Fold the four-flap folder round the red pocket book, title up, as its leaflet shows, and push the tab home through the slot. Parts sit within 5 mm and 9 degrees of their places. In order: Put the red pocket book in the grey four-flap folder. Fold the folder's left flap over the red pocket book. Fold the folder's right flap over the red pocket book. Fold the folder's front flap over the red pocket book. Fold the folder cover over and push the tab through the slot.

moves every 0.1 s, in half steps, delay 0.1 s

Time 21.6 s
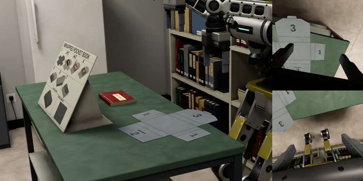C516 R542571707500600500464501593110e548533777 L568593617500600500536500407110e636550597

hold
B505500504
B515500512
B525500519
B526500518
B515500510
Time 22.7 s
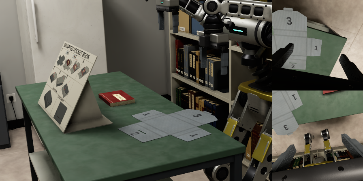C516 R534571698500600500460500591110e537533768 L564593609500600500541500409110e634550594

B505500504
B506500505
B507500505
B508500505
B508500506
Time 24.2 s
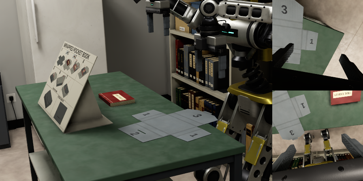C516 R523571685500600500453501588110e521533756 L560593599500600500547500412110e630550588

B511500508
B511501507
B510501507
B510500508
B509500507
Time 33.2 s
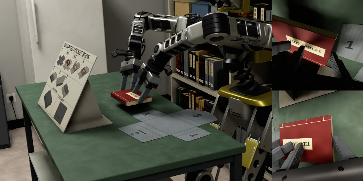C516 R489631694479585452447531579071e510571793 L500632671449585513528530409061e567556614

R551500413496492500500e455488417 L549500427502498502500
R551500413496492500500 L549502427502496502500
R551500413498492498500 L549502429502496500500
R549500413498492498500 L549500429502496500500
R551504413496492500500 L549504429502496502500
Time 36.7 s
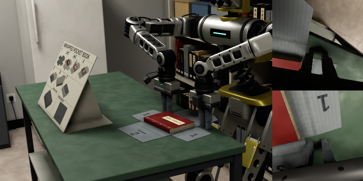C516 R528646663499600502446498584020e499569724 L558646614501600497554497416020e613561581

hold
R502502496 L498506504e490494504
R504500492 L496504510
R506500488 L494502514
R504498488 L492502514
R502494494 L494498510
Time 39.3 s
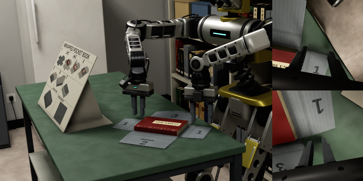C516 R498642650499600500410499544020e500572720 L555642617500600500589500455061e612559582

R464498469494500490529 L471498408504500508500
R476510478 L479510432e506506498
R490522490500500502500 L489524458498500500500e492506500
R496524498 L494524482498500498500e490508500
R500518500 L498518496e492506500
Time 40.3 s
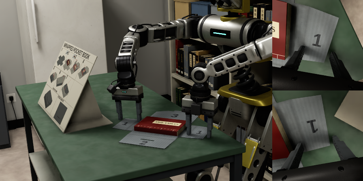C516 R491645644504600497410505544070e502576715 L549645596496600502589504455060e616563580

R504502498 L496504504
R508502496 L492504506
R512500494 L488502508
R512498494 L486500508
R508494496 L490496506
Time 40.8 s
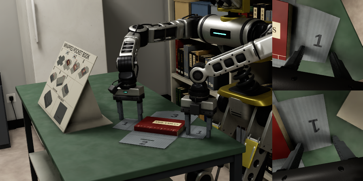C516 R492645644503600498410504544070e503576714 L548645597497600501589504455060e615563581

R502490498 L496492502
R498492500 L502492500
R494498502 L506496498
R494506502 L506504496
R498510500 L502508498
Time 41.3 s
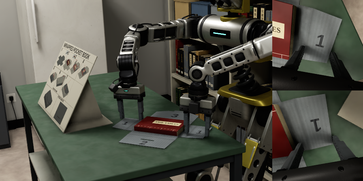C516 R493644644504600498410504544070e502576715 L548644597496600502589504455060e615562580

R504506498 L496508502
R508500496 L492502506
R508490496 L492492506
R504482498 L494482502
R506472496496500494500 L492472504504500510500
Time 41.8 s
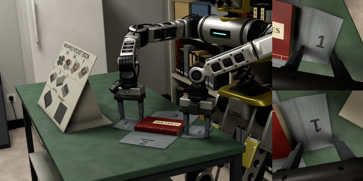C516 R493645643504600498410504544070e503576714 L548645597496600502589504455061e615563581

R508470496492500486500 L492468504508500518500
R510466494488498480500 L490464506512500524500
R510468494488498478500 L490466506514500526500
R508480496492500484500 L492478504510500520500
L496492502
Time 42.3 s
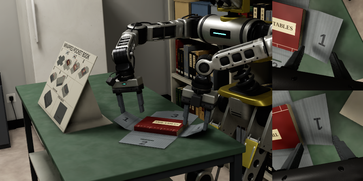C516 R494637643515599492411517543070e501574717 L546637598482598508588520456061e624563579

hold
hold
R510482494494500488500 L490482504508500512500
R518464492488500478500 L480464508514502524500
R526458488484500474500 L472456512518502530500
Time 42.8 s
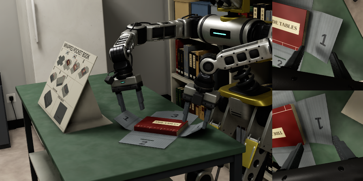C516 R495634642521597489413523543070e501575718 L545635598476596512586527457061e627564579

R528460486484500476500 L470458514522500526500
R534464484482498482500 L464466515526498520500
R540468483480498488500e490496524 L460474517528498516500
R542476481478500492500 L458480517530498512500
R544484481478500498500 L458484515530496510500
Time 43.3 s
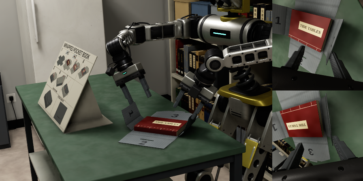C516 R503624639538589475419545537070e499575723 L537625602456585530578553466060e632566579

R546494481480498502500 L458490515530496508500e472508500
R546500481482500506500 L458496517530496508500
R542508481486500506500 L460504515528496506500
R538514483488500506500 L466512514522496504500
R532522484494500506500 L474518512514496502500
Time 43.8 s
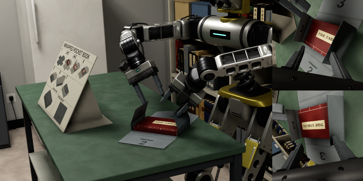C516 R514622634536584461418549529070e498577728 L526623606449571548574565483060e624570579

R526528488500502506500 L478520510
R522534488506504514500 L482522508
R518536488512506522500 L486522506
R514534490516508528500 L490520506
R508530492516510532500e519462454 L492516504
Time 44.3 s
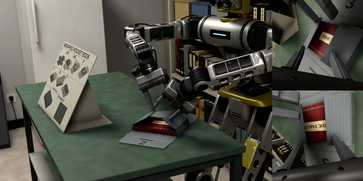C516 R522629630528587460414541530070e499576723 L520627609448566553574566490060e619574579

R504526494516510532500e523462450 L494512502
R502520496514510530500 L498508502
R500520496514510528500 L500508500
R498516498514508526500 L500502500
R498512498508504516500 L498484494500498498500
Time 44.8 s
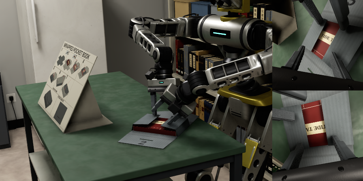C516 R523637628496596473410508543070e505568711 L519631609447566553574567490060e617575579

R500510500 L496468484498494496460
R500510500500500500500 L494474476498484490460
R500510500 L494490470498474482460
R500508500 L492500468498468478479
L492504468498468478500
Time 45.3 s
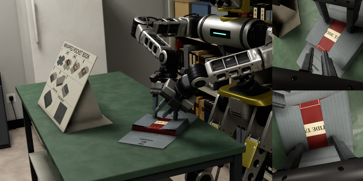C516 R523639628488596476410500545070e507567707 L518627605447571547580561498012e617570579

L492506468498468478500
L494506466498468478500
L494504466498468478500
R500504500500500500511 L494504468498468478500
L494504468498468480500
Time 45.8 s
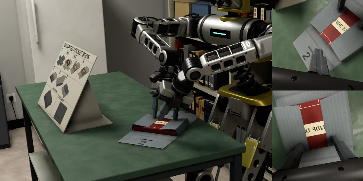C516 R523640628488596476410500545070e507567707 L516628596451582530587543522000e612563581

L496506468498468480500e472470514
L496508468498468478500e468476516
L496508468496468478500e470492512
L496512468496470478500e468498512
L496514466498470478500e464500513
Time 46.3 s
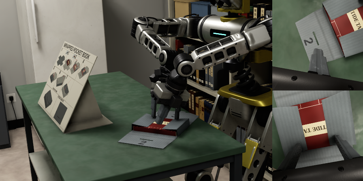C516 R523639628488596476410500545081e507567707 L515629588460590517585529545000e605558584

L496518468498468478500e466512512
L496520468498468478500
L496520470498468478500
L498520470498468478500
L498520470496468480500
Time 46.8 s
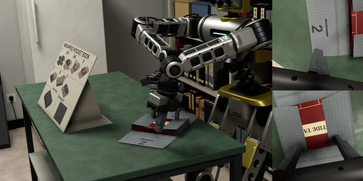C516 R523639628488596476410500545081e507567707 L514634579478597506570512570000e595560588

L498520470496468480500e456532519
L498520470498470478500e452536527
L498524472498470480500e450538531
L496530480498480486500e458534531
L498540486498490494500e472534520
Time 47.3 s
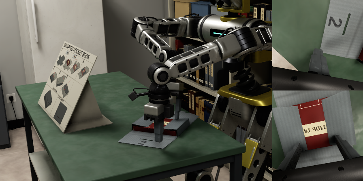C516 R523639628488596476410500545081e507567707 L514639571497600500549501587000e582568595

L498534490
L498524496500500500500
hold
L500504500
hold
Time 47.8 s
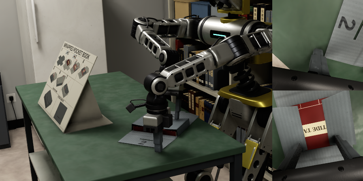C516 R523639628488596476410500545081e507568707 L514646569500600500545500589000e578574598

hold
R500506500502500500503 L502502504
L504502510500502500500
L504500512500504500500
L502500512e508502490
L500494508
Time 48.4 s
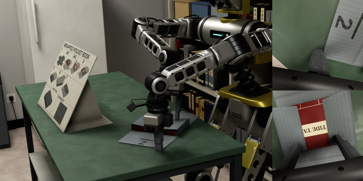C516 R523639628488596476410500545083e507568707 L514646571499600499546501589000e579572597

L500490504
L498490500
L496498496
L496506494
L498510496
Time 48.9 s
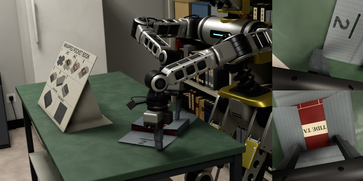C516 R523639628488596476410500545083e507568707 L514644571499600499546501589000e580572596

L502508502
L504500508
L504478508506500496500
L504458508510502494500
R498506500 L504450512512502494500
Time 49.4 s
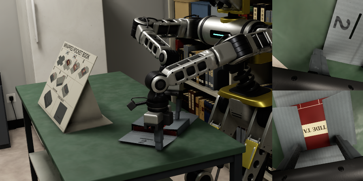C516 R523639628488597476410500544083e507568707 L514645571500600500546501589000e580572596

L508448516514500494500
L510452522516500492500
L514454526518500494500
L518456532522498498500
L519460538526496500500
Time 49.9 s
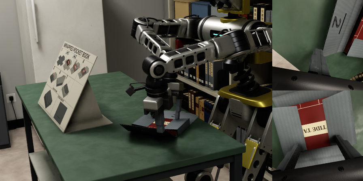C516 R523639628489597476410500544083e507568707 L517631576506599514546485587000e579568597

L523470546532496502500
L527482552536494505500
L529500552536492507500
L527514548536490509500
L519522536530490508500
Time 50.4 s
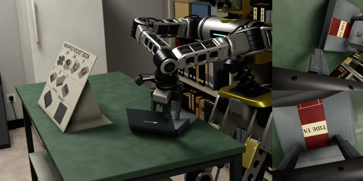C516 R523639628489597476410500544084e507568707 L523624589501591541543462582000e591566589

L512522522522490508500
L508520516518492506500
L508520514518492506500
L506522510516492508500
L504522508514490510500e528514490
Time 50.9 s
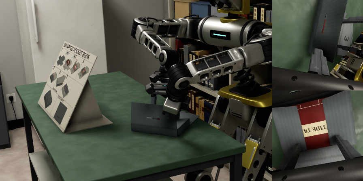C516 R523639628489597476410500544084e507568707 L527629596490580559540448576000e600573584

L504520508514490510500
L504518508514490512500
L506510510514486518500
L508502516514482522500
L512498520514480524500
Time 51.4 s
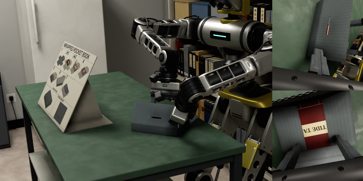C516 R523639628489597476410500544084e507568707 L528633598474569567539443573000e609577581

L512498524514482522500
L510502518508490514500
L506506512
L504510510
L504512508
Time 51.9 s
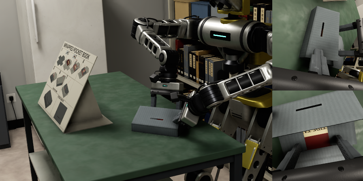C516 R523639628489597476410500544084e507568707 L530633602456558568538443573000e622581579

L504512506
L502512504
L502514502
L502516502
hold
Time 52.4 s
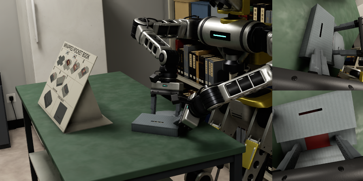C516 R523639628489597476410500544084e507568707 L531635603456558568538443573000e623581579

L500508502
hold
hold
R502484504500504500500
R504464510500508498500
R508466516500518496500
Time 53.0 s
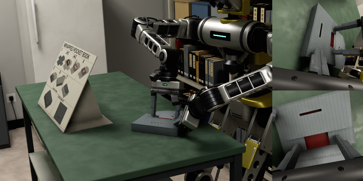C516 R524637629488597477411500546084e507568708 L531636603456558569538443573000e623582579

R508482518500530494500
R510494520502536494500
R508496520502538494500
R510500520500538492500
R510500520500538492500
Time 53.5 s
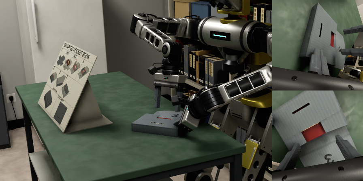C516 R526633634487597481428504569084e507564709 L531636603456558568538443573000e623582579

R510500520502536492500
R510498520502536494500
R510500522500538494500
R512502520500538492500
R510504520502536492500
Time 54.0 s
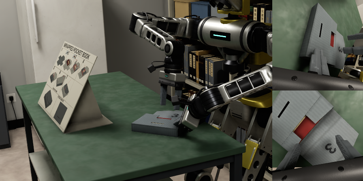C516 R529633640488598486456508590084e506563711 L531636603456558568538443573000e623582579

R512504520502536492500e498492504
R510506522500538494500
R510508522500538494500
R512510522502536492500
R512510520502536492500
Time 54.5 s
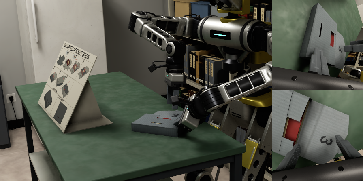C516 R532635646491599491490509599084e505562713 L531636603456558568538443573000e622581579

R512510520502536492500
R512512520500538492500
R512512520500538494500
R510512520502536494500
R510512520502536492500
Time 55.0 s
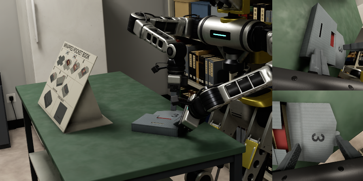C516 R535637651494600494522507597084e504563715 L531636603456558568538443573000e622581579

R510514518500534492500
R510526514500524496500
R508536512500512498500
R504532506
R500520502
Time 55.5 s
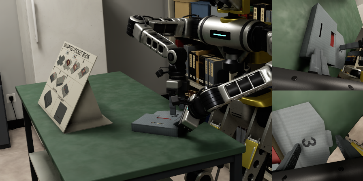C516 R537644655498600496546505589084e502567716 L531636603456558569538443573000e622581579

R500510500
hold
hold
R498504496
R494502490
R492502486
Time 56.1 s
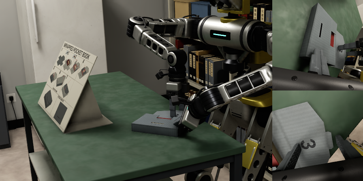C516 R537645655498600496545504589084e502568716 L531636603456558568538443573000e622581579

R492500488
R494494490
R498490496
R500492500
R502498504
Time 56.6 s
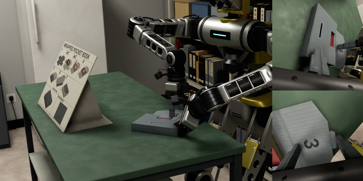C516 R536644654498600496545504589084e503568715 L531636603456558568538443573000e622581579

R502504504
R500508500
R498508494
R496502490
R496496492
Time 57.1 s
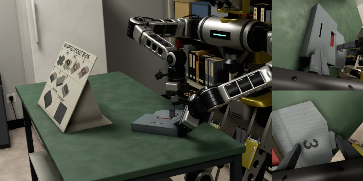C516 R537645654498600496545505589084e503568715 L531636603456558569538443573000e622581579

R496490494
R496482492
R496478492
R496476492e504482498
R496476492
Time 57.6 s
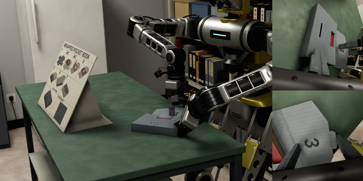C516 R536642653498600496545504589084e503567715 L531636603456558568538443573000e622581579

R496484492
hold
hold
hold
R496488492
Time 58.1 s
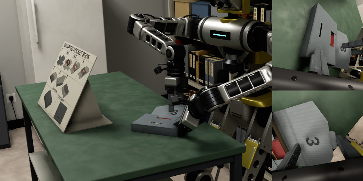C516 R536639653498600496545504589084e503565715 L531636603456558568538443573000e622581579

R494480490
R494474488
R492476488
R492478486
R492480486
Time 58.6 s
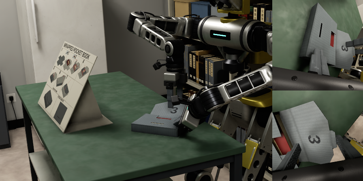C516 R535634651498600496545504589084e504562715 L531636603456558568538443573000e622581579

R494482486
R494486486
R496500492
R500514498
R502522502
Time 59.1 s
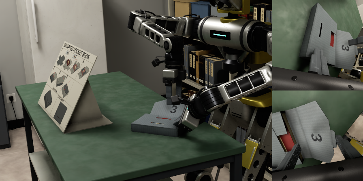C516 R534631649498600496545504589084e504561715 L531636603456558568538443573000e622581579

R502524500
R502526500
R502526502
R502526502500498500500
R500526502
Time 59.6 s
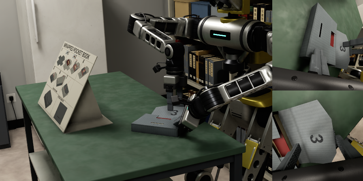C516 R535638650498600496545504589084e504564714 L531636603456558568538443573000e622581579

R498524498
R498522496
R496516494
R494510490
R494508488
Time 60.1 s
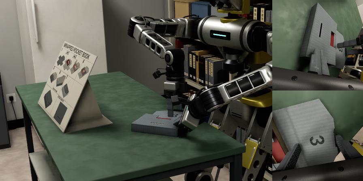C516 R535643650498600496544504590084e504567713 L531636603456558568538443573000e622581579

R494508488
R496508492
R498506498
hold
R500500502
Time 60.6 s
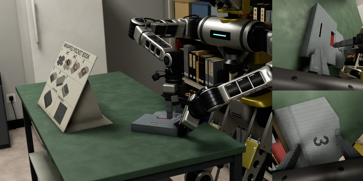C516 R534645648498600496544504590083e504569712 L531636603456558568538443573000e622581579

R502488504
R504476508
R506470512
R508474516500500500460
R512484522500500500460
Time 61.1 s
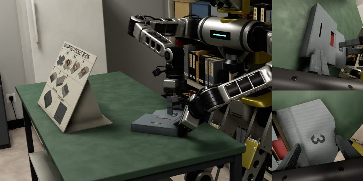C516 R535640650498600496544504590084e504566714 L531636603456558568538443573000e622581579

R516494530502500498460
R517500538504500498460e494488518
R521502544504502498465
R523508546504500498500
R519516542504500498500
